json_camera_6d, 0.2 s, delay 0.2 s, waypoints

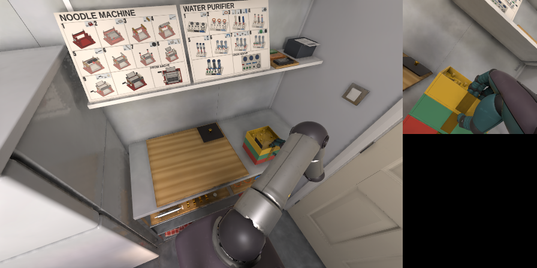R 420 87 917, -28 3 96, -29 -95 -6, 34, tips 17 17 123, 20 66 122, 5 66 121, -11 67 120, -27 93 108. Base. Camera 1698, 0 -68 -74
{"arm": {"position": [0.420, 0.087, 0.917], "rotation": [-0.913, 0.298, -0.280, -0.293, -0.954, -0.059], "gripper": 0.034, "thumb": [0.017, 0.017, 0.123], "index": [0.020, 0.066, 0.122], "middle": [0.005, 0.066, 0.121], "ring": [-0.011, 0.067, 0.120], "little": [-0.027, 0.093, 0.108]}, "base": [0.000, 0.000, 0.000]}

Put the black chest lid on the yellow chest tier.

{"arm": {"position": [0.420, 0.088, 0.918], "rotation": [-0.913, 0.297, -0.281, -0.294, -0.954, -0.052], "gripper": 0.029, "thumb": [0.015, 0.022, 0.124], "index": [0.021, 0.064, 0.124], "middle": [0.004, 0.065, 0.124], "ring": [-0.012, 0.067, 0.121], "little": [-0.027, 0.094, 0.108]}, "base": [0.000, 0.000, 0.000]}
